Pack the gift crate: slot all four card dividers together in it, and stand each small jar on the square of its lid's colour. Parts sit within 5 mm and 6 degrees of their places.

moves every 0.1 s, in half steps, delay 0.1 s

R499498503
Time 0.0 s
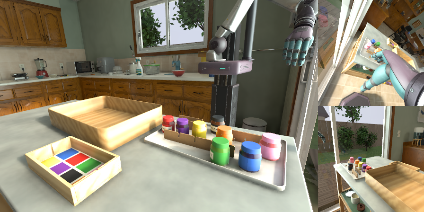C516 R637507411500600500428500431096t515488623i521606624m504606625r487607622l472604602e638407505

hold
Ri501500500r500489501l500498501
Ri502500500m501500500r500458494l502476507
Rm502500500r502436467l506446496
Rm502500500r503447447l507438468
Ri501500500r502475452l504460454
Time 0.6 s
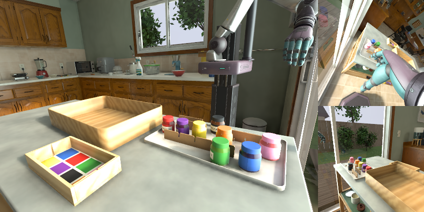C516 R637507411500600500428500431096t515488623i523605624m505606625r488552605l475565607e638407505

hold
Rl501500485
Rr500500498l501500497
Rr500500499l501500498 B502498501
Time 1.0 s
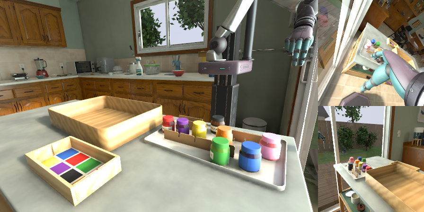C516 R637507411500600500428500431096t515488623i524605624m506606625r490540567l478539564e638407505

B509492504
Rl500500498 B518484508
Rl500500498 B527476512
B535470516
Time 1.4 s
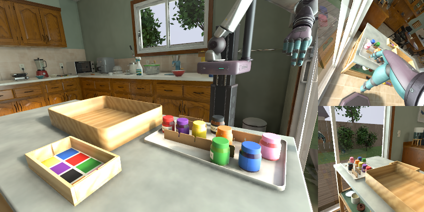C516 R633507411500600500429500430096t515488623i524605624m506606625r490540567l479539561e630407505

B542465519
B547461521
B550458523
B552456524
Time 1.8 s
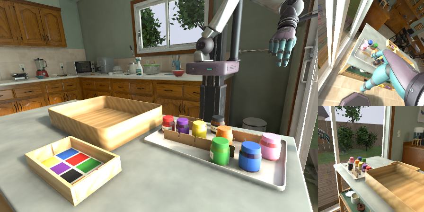C516 R619507411500600500432500427096t515488623i524605624m506606625r490540567l478539560e614407505

B552456524
B550458522
B546461521
B541465519
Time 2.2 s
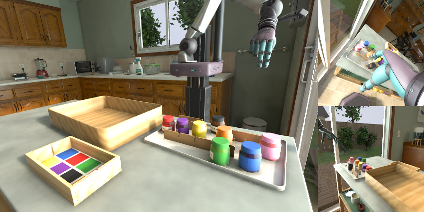C516 R600507410500600500437500422096t515488623i524605624m506606625r490540567l478539560e589407503

B534470516
B527476512
B519484509
B510492505
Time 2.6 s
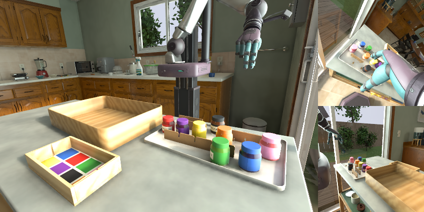C516 R586507408500600500441500419096t515488623i524605624m506606625r490540567l478539560e569407500

hold
hold
hold
hold
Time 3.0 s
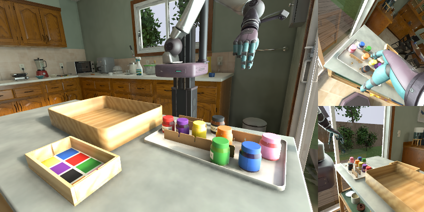C516 R586507408500600500442500419096t515488623i524605624m506606625r490540567l478539560e568407500

hold
hold
hold
hold
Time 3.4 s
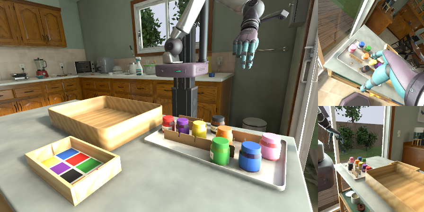C516 R585507408500600500442500419096t515488623i524605624m506606625r490540567l478539560e568407500

R498502501
R498514501e502516499
R498530501e502534499
R499548503e502550499
R499562503e505560497
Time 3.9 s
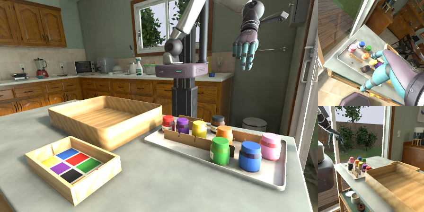C516 R585510408500600500442500419096t515488623i524605624m506606625r490540567l478539560e568411500

R499564503e505562497
R497564502e505562497
R498558501e502558499
R498556501e503558498
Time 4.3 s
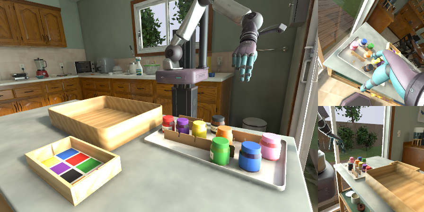C516 R585521408500600500442500419096t515488623i524605624m506606625r490540567l478539560e569421500

R499554503e502556499
R499552503e502556499
R499552503e502556499
R498552501e502556499
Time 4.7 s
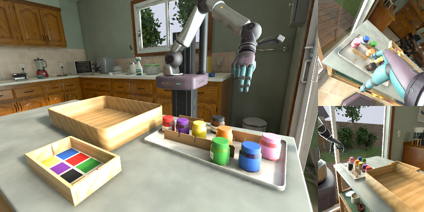C516 R585529408500600500442500419096t515488623i524605624m506606625r490540567l478539560e569428500

R498544501e497554499
R498530501e494542501
hold
hold
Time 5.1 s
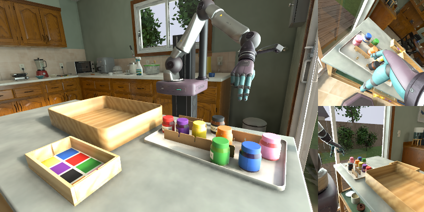C516 R585537408500600500442500419096t515488623i524605624m506606625r490540567l478539560e568437500

hold
hold
R484500493t500505501i500493501m500494500
R468500481t500512501i500485501m500488500
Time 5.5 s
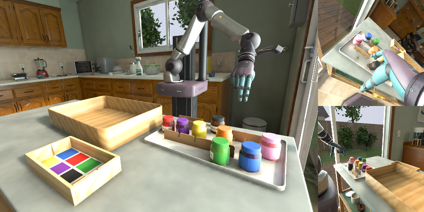C516 R585537408500600500442500419096t515489623i524604625m506605625r490540567l478539560e568437500

R438498462t500512501i500486501m500488500
R418498446498500501500t500513500i500489500m500488500
R396498433497500502500t500512500i500489500m500488500
R388500427495500503500t500513500i500489500m500488500
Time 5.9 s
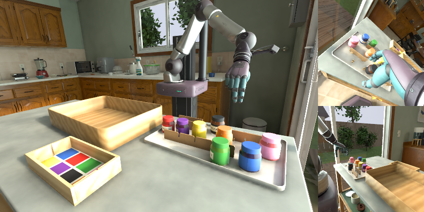C516 R575537401500600500442500419073t515503624i524589626m506592625r490540567l478539560e566437497

R381500423t500513500i500489500m500488500
R380500422495500503500t500512500i500488500m500488500
R378506423t500510500i500488500m500488500
R381516423495500503500t500509500i500487500m500488500
